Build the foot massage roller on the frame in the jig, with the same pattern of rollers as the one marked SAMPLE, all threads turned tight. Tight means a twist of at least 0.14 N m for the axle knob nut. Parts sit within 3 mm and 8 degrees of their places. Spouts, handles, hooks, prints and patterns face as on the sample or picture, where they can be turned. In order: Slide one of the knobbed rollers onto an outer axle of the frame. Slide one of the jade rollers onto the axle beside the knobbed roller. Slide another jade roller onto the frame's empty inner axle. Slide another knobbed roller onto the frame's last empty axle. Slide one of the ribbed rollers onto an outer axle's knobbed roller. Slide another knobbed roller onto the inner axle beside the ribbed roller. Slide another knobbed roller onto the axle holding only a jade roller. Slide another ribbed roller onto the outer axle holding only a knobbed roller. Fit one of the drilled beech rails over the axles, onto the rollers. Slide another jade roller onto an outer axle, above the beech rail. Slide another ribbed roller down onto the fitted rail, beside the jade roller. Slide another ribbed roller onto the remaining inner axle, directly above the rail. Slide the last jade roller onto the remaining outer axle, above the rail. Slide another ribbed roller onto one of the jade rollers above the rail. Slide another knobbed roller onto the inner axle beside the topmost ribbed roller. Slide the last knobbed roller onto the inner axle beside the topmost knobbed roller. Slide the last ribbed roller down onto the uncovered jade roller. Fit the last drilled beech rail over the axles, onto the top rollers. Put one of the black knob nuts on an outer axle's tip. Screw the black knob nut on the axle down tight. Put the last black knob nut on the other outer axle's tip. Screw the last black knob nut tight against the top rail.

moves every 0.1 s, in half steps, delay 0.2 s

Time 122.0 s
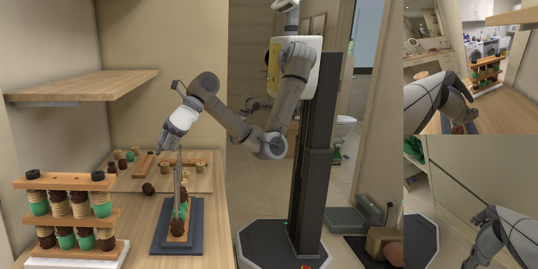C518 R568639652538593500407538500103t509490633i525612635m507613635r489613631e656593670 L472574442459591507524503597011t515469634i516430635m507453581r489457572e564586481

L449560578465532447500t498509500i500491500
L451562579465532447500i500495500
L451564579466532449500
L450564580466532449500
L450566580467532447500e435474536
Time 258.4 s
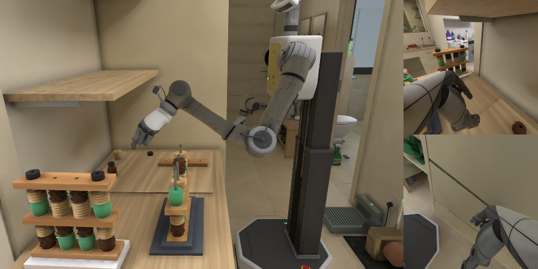C518 R568639652538593500407538500103t509490633i525612635m507613635r489613631e656593670 L444585483450584521534497594023t514477634i517422635m507453580r489457571e555584486

L428556557499506502500
L427554554499506502500e454488543
L430558551501506503500e455486541
L436560548501504503500
L455554535
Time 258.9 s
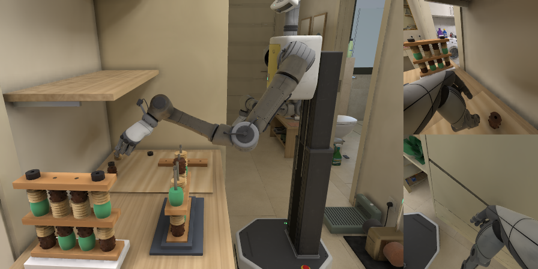C518 R568639652538593500407538500103t509490633i525612635m507613635r489613631e656593670 L424599497451584524539497592023t514477634i517422635m507453580r489457571e543582497

L476542518500502500500
L493524506
L500508500
hold
hold
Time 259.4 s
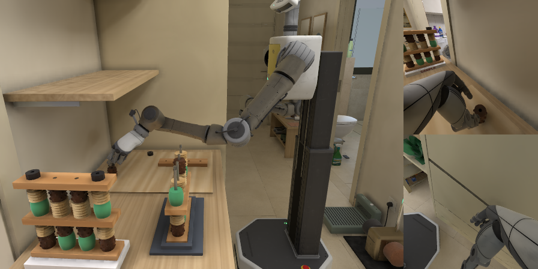C518 R568639652538593500407538500103t509490633i525612635m507613635r489613631e657593670 L417609502452584524541497591023t514477634i517422635m507453580r489457571e539581503

hold
hold
L503498499
L503498497
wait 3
L494510504t499504500i499496500
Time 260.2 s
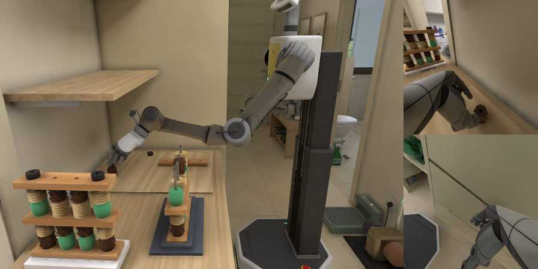C518 R568639652538593500407538500103t509490633i525612635m507613635r489613631e657593670 L417609502452584524540497591023t514477634i517422635m507453580r489457571e539581503

L488524508
L484532510
L484530510
L484528510
L490522508
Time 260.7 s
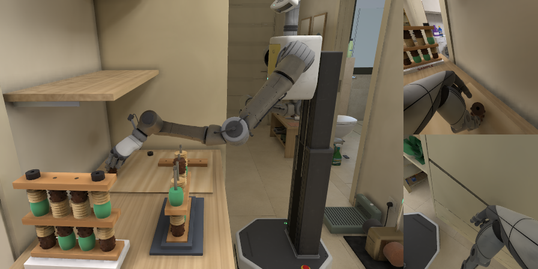C518 R567639652538593500407538500103t509490633i525612635m507613635r489613631e657593670 L414615503452584524540497591029t513481634i516418635m507453580r489457571e537580506

L496512505
hold
hold
hold
Lt500498500i500501500
Lt501494500i500504500
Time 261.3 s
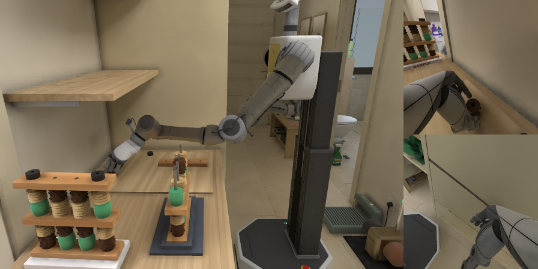C518 R568639652538593500407538500103t509490633i525612635m507613635r489613631e657593670 L412618504452584524540497591028t514480634i516418635m507453580r489457571e536579508

Lt501491500i500508500
Lt501490500i500510500
Lt502490500i501511500
Lt500497499i501504499
Lt501487496i502513496m500500497r500499497
Lt502477493i503522493r500500497
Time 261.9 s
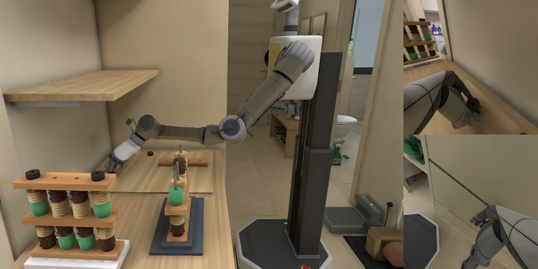C518 R568639652538593500407538500103t509490633i525612635m507613635r489613631e657593670 L412618504452584524540497591019t515474635i516424636m507453580r489457571e536579508

Lt502475492i503523493m500500496r500500497
Lt502474492i503524493m500500497r500500497
Lt502475492m500500497r500500497
Lt502475492i503525492m500500497r500500497
Lt502475492m500500497r500499497
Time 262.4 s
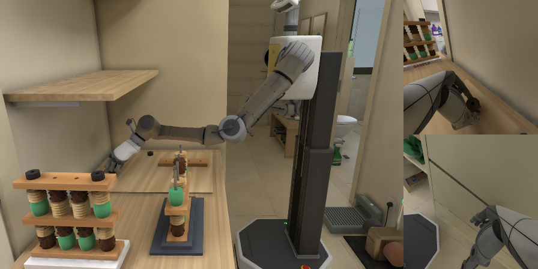C518 R568639652538593500407538500103t509490633i525612635m507613635r489613631e657593670 L412618504452584524540497591017t515472634i516425635m507453574r489456566e536579508

Lt502475492m500500497r500499497
Lt502475492m500500497r500499497
L502494501t502475492m500499497r500499498
L500472500t502475492
L503446499t502475492m500499498r500498499
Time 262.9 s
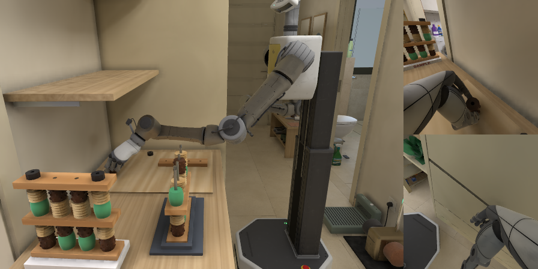C518 R568639652538593500407538500103t509490633i525612635m507613635r489613631e657593670 L412618504452584524540497591017t515472634i516425635m507453569r489455561e536579508

L507420494t502475492e496486476
L517410486500498500500t502475492
L536414466500496500500t501475492
L556432446500496500500t501475492
L569448432500494500500t501475492
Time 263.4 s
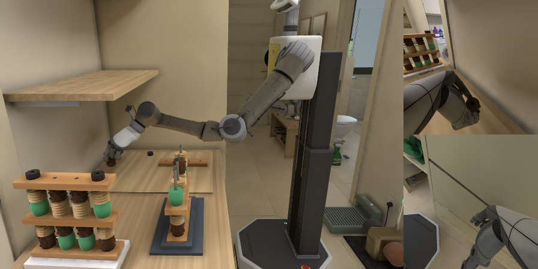C518 R568639653538593500407538500103t509490633i525612635m507613635r489613631e657593670 L417598500451584523539497592018t515472634i516425635m507452567r489453560e536578502

L575458424500494500500t501475492
L575462424500494500500t501476492e551510442
L576464425500494500500t501476492e551506442
L576464425500492500500t501476492e551504446
L576464425501492498500t501475493
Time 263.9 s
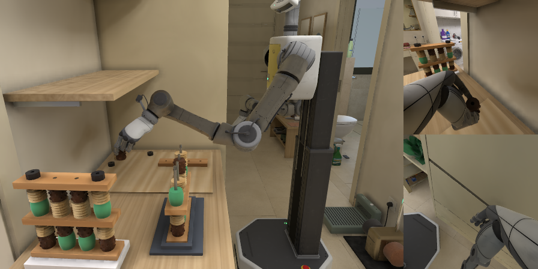C518 R568639652538593500407538500103t509490633i525612635m507613635r489613631e657593670 L433589483449583521534497594018t515472634i516425635m507452567r489453560e549581488

L575462424501494498500t501476493
L576462427501494498500t501475492
L576462425498492499500t501475492
L576462427498492499500t501475492e550492453
L576462427500494500500t501475492
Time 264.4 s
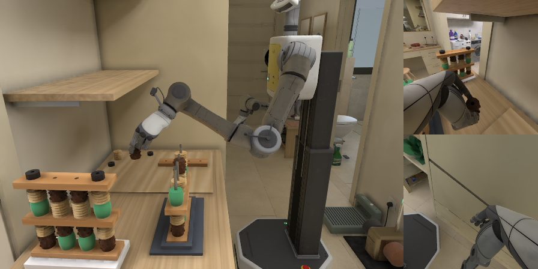C518 R568639652538593500407538500103t509490633i525612635m507613635r489613631e656593670 L452579463448584518528497596018t515472634i516425635m507452567r489453560e562582477

L574462426500494500500t501475492
L574462426500494500500t501475492
L575462429500492500500t501475492
L575460429498492499500t500475492
L575462429499494497500t500475492e550480463
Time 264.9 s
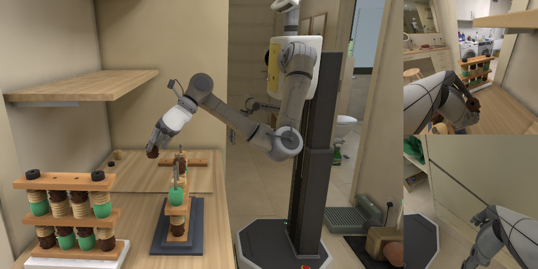C518 R568639652538593500407538500103t509490633i525612635m507613635r489613631e656593670 L471570444447583515523497597018t515472634i516425635m507452567r489453560e576579466

L572462430501494498500t500475492e550478463
L568468430500494500500t500475492
L548486443498494499500t500476492
L526504459t500476492
L509510480t500476493
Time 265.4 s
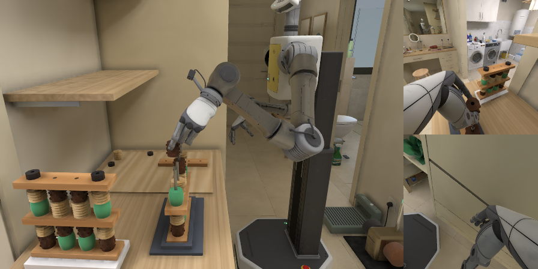C518 R568639652538593500407538500103t509490633i525612635m507613635r489613631e656593670 L487563426447584512518497598018t515472634i516425635m507452567r489453560e587575459

Lt500476493
Lt500476493
Lt500475492
Lt500475492
Lt500475492
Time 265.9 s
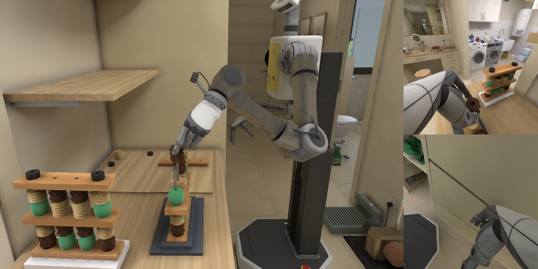C518 R568639652538593500407538500103t509490633i525612635m507613635r489613631e656593670 L488565423447584512517497599018t515472634i516425635m507452567r489453560e589575459

Lt500475492
Lt500475492
L501496503t500475492
Lt500475492
Lt500475493i505525492
L502496505t499475493
Lt499475493
Lt499476492i502525492
Lt500475492
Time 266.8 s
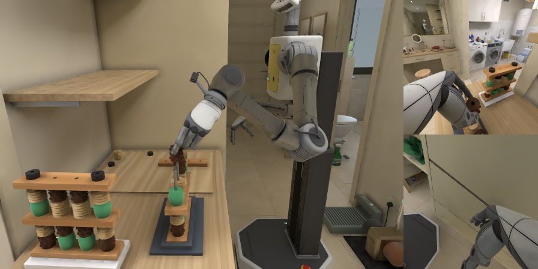C518 R568639652538593500407538500103t509490633i525612635m507613635r489613631e656593670 L488565423447584512517497599018t515472634i518425635m507452567r489453560e588575459

Lt500475492
L502498501t500475492
L503500499t500475492
L504504500t500475492
L504506502t500475492
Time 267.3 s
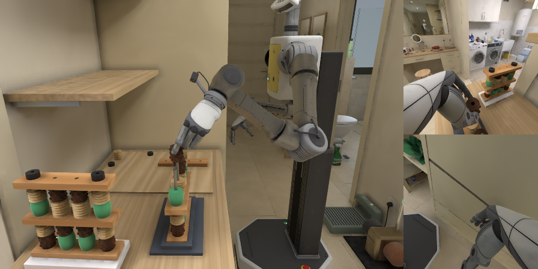C518 R568639652538593500407538500103t509490633i525612635m507613635r489613631e656593670 L488565423447584512517497599018t515472634i517425635m507452567r489453560e588575459

L503508503t500475492
L501508503t500475492
Lt500476492
Lt500476492
Lt500475492
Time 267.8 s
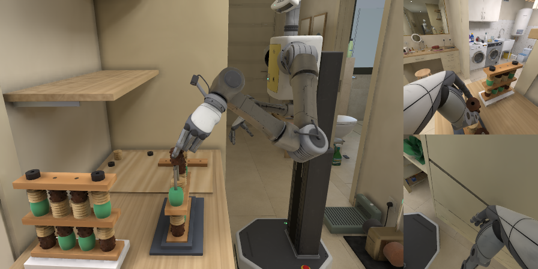C518 R568639652538593500407538500103t509490633i525612635m507613635r489613631e656593670 L488567423447584512517497599018t515472634i517425635m507452567r489453560e589576460

Lt500475492
L503502503t500476493
L503520503t500476493
L504538502t500476492
L504544502t500476492
L501538503t500475492
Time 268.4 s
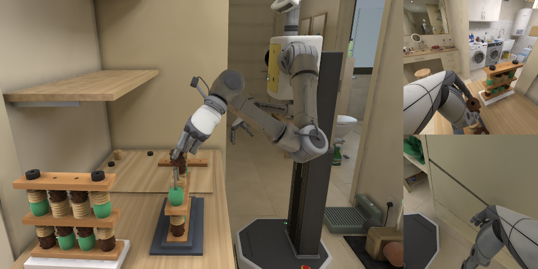C518 R568639652538593500407538500103t509490633i525612635m507613635r489613631e656593670 L488570423447584511517497599018t515472634i517425635m507452567r489453560e591578461

L501530503t500476493
L503522503t500476493e511506505
L503512503t500476493
Lt500476493
Lt500476493
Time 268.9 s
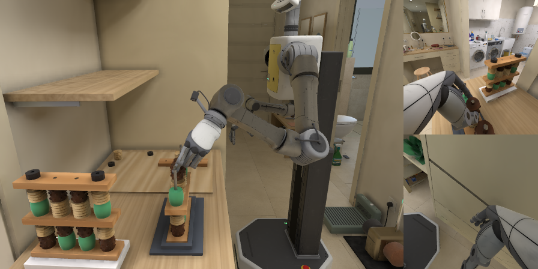C518 R568639652538593500407538500103t509490633i525612635m507613635r489613631e656593670 L488579423447584512517497599018t515472634i517425635m507452567r489453560e593581463

Lt500476493
Lt500483495i503518495
L504496502t500495499i501505499
Lt500501500i499500500
L504496502i499500500
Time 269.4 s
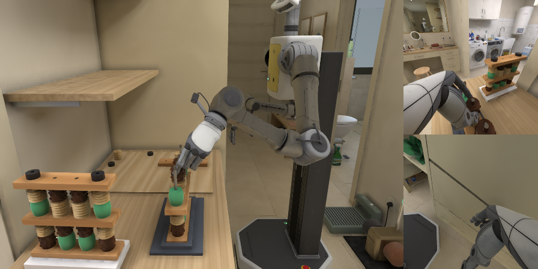C518 R568639652538593500407538500103t509490633i525612635m507613635r489613631e656593670 L488579423447584512517497599018t515472634i517424635m507452567r489453560e593581463

Lt500501500
hold
hold
L530492496t499503500i500499500
L552484497
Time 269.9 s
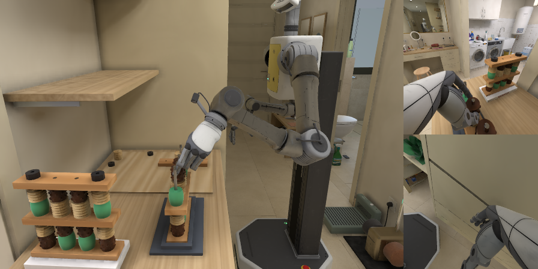C518 R568639652538593500407538500103t509490633i525612635m507613635r489613631e656593670 L488579422447584512517497598020t515473634i516422635m507452567r489453560e594581463

L546464524502504501500
L518446557500508500500t500502500m500501505r500502504
L486440579500510500500i500501500m500501506r500503507e474488490
L463440591500510500500m500500507r500503507e451484491
L454444595500510500500m500500507r500501506e437484493
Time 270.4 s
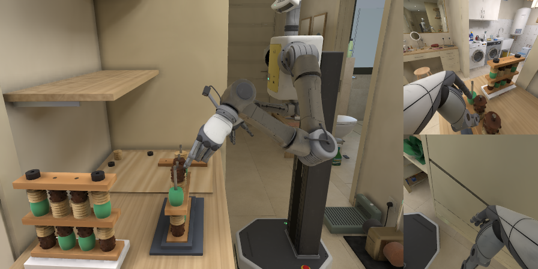C518 R568639652538593500407538500103t509490633i525612635m507613635r489613631e656593670 L495572429447584513520497598023t514476634i516421635m507452570r489455563e597581462

L451448596500512500500m500500506
L447462597500512500500m500501504r500500502
L442478597501512498500m500500502r500500501
L438500597503512499500r500500501
L438516592502512501500
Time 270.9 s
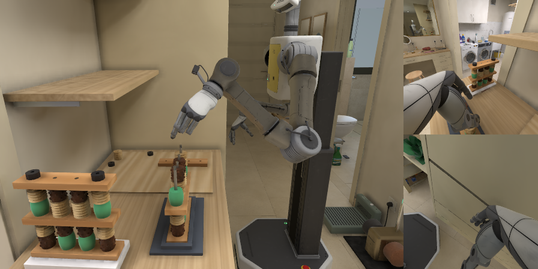C518 R568639652538593500407538500103t509490633i525612635m507613635r489613631e656593670 L483560453448584518529498596023t514477634i516422635m507453579r489456570e579578463

L437530590502512501500e454512534
L436538587499510502500e457512535
L435540584499510502500
L435542584502510501500
L434542586502510501500
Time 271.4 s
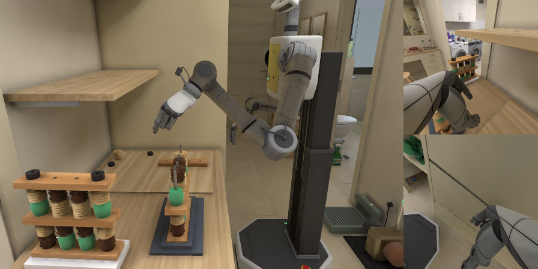C518 R568639652538593500407538500103t509490633i525612635m507613635r489613631e656593670 L466567476451584523538497593023t514477634i516422635m507453580r489456571e566580472

L434542586500510500500
L437540585499510502500e458506544
L437540585501510503500e460504543
L437542583502512501500
L436542583500510500500
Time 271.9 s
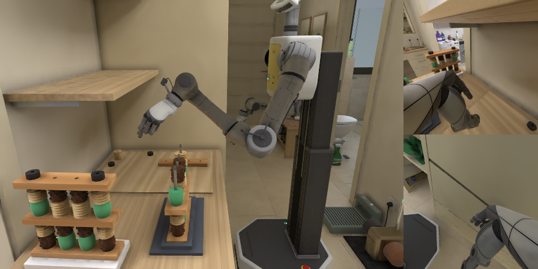C518 R567639652538593500407538500103t509490633i525612635m507613635r489613631e656593670 L448578498453584527546497589023t514477634i516422635m507453580r489456571e554583485

L435542584499510502500
L435542584501510503500
L435542584502510501500
L435540584502510501500e453486553
L436540583499510502500
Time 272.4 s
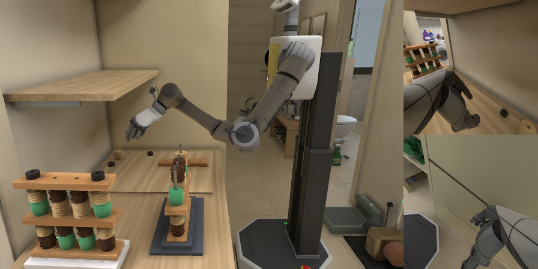C518 R567639652538593500407538500103t509490633i525612635m507613635r489613631e656593670 L431590520456584532554497584023t514477634i516422635m507453580r489456571e543582499

L435542578499510502500
L437544579501510503500
L442546573502508501500
L459548551
L476542529
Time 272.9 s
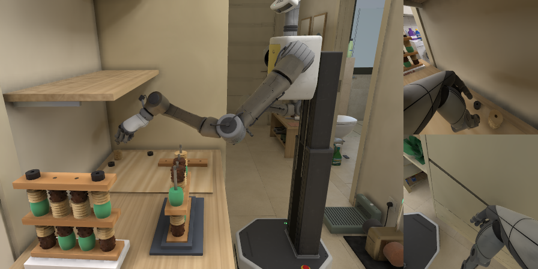C518 R568639652538593500407538500103t509490633i525612635m507613635r489613631e657593670 L414601541459584535561497579023t514477634i516422635m507453580r489456571e531577515

L494526508501500503500
L500508500
L504500495500500500500
hold
L501498498
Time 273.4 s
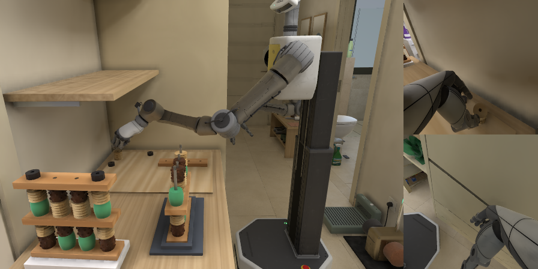C518 R568639653538593500407538500103t509490633i525612635m507613635r489613631e657593670 L409608547459584536563497578023t514477634i516422635m507453580r489456571e530576520

hold
hold
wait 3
L503500497
hold
hold
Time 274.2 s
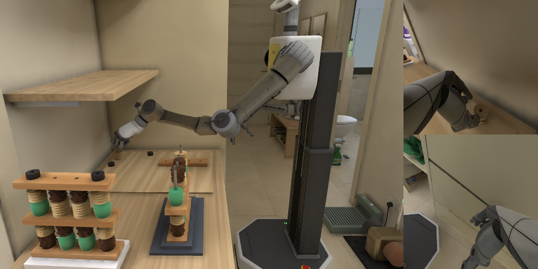C518 R568639653538593500407538500103t509490633i525612635m507613635r489613631e657593670 L409609547459584536562497578023t514477634i516422635m507453580r489456571e530576520

hold
L496510505t500503500i500496500
L491524509t499504500
L487530514
L486530516
L488528512
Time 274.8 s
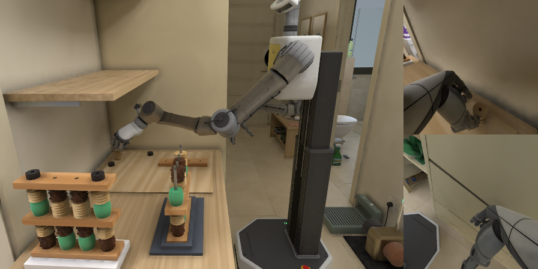C518 R568639653538593500407538500103t509490633i525612635m507613635r489613631e657593670 L408612548459584536563497578028t514480634i516419635m507453580r489456571e529576522

L491522509
L497512505
L501504503
hold
hold
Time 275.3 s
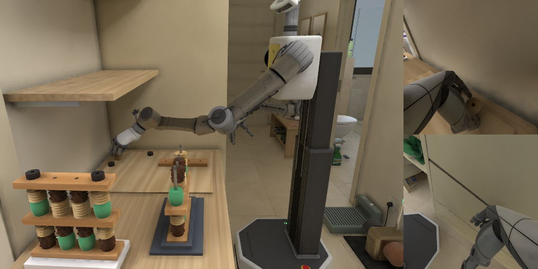C518 R568639653538593500407538500103t509490633i525612635m507613635r489613631e657593670 L405618550459584536563497578029t513481634i516418635m507453580r489456571e527574527

Lt500498500i500502500
Lt501495500i500505500
Lt501491500i500508500
Lt502490501i500510500
Lt500500501i500503500
Lt500493498i501510498m500500499r500500499
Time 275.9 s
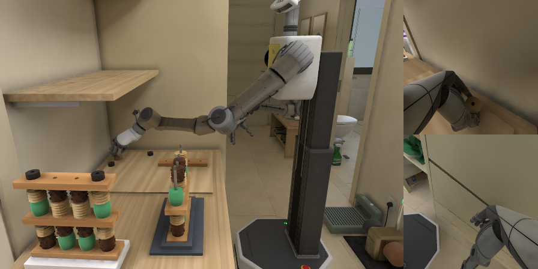C518 R568639653538593500407538500103t509490633i525612635m507613635r489613631e657593670 L405618550459584536563497578021t514475634i516423636m507453580r489456571e527574527

Lt501482494i503519494m500500496r500500497
Lt502475492i503524492
Lt502476493m500500497r500500497
Lt502474493i503524492m500500497r500500497
Lt502474493m500500497r500500497
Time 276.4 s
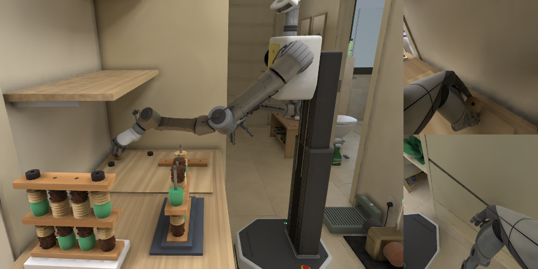C518 R568639653538593500407538500103t509490633i525612635m507613635r489613631e657593670 L405618550459584536562497578019t514475634i516426635m507453576r489456568e527574527

Lt502474492m500500497r500500497
Lt502474492m500500497r500499497
Lt502474492m500500497r500499497
Lt502474492i504525492m500500497r500499497
L503492499t501474493m500499497r500499498e497494492
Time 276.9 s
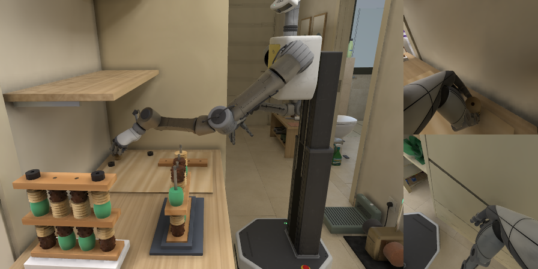C518 R568639653538593500407538500103t509490633i525612635m507613635r489613631e657593670 L405618550459584536562497578019t515474634i516426635m507453571r489455563e527574527

L505470494t501474493
L509446484t501474492r500498499
L527434462500498500500t501474492
L542436433500496500500t501474492
L555446415500494500500t501474492
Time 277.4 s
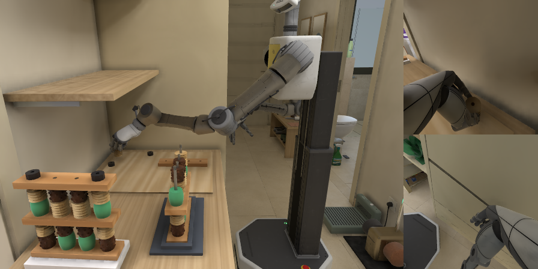C518 R567639653538593500407538500103t509490633i525612635m507613635r489613631e657593670 L407610547459584536562497578019t514474634i516426635m507452568r489453560e528575521

L559456406500494500500t501474492e541520424
L557464405500494500500t501474492e543516425
L557466405500492500500t501474492e544512428
L559466406500492500500t501474492
L560464404500494500500t501474492
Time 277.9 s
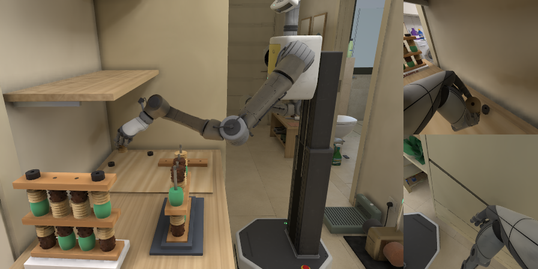C518 R568639652538593500407538500103t509490633i525612635m507613635r489613631e657593670 L421599524456584533557497582019t515474634i516426635m507452568r489453560e539580502

L560464404501494498500t501474493
L560464404501494498500t501474493
L559464406500492500500t500474492e547494436
L559464406500492500500t500474492
L560464404500492500500t500474492
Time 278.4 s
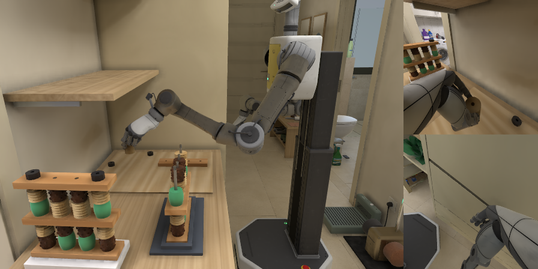C518 R568639652538593500407538500103t509490633i525612635m507613635r489613631e656593670 L436590499454584531552497585019t514475634i516426635m507452568r489453560e552581485

L559466406501494498500t500474492
L559464406500494500500t500474492
L558462408498494499500t500474492e550480444
L559464406498492499500t500474492e550478444
L559464406500492500500t500474492e550478448
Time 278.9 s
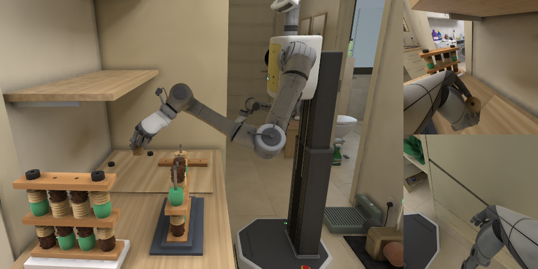C518 R568639652538593500407538500103t509490633i525612635m507613635r489613631e656593670 L450581474453583528547497588019t514474634i516426635m507452568r489453560e565579471

L561464407500492500500t500474492
L560462409500494500500t500474492
L560464409498494499500t500474492
L557462410498492499500t500474492
L558462408498492499500t500474492
